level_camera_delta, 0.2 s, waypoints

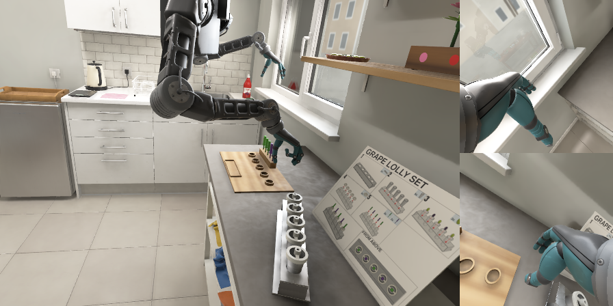R 247 411 990, 0 100 0, 100 0 5, 58, tips 15 10 124, 24 83 125, 6 83 125, -10 41 66. L 261 170 1674, 0 100 0, -99 0 16, 96, tips 15 12 123, 21 -106 124, 4 -106 125, -13 -107 122. Base. Camera 553, 3 37 93, 100 -8 0

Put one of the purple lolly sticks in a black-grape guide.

R499496555500485500501t500500500i500500500m500500500r500500500 L500500500500500500500 B500500500
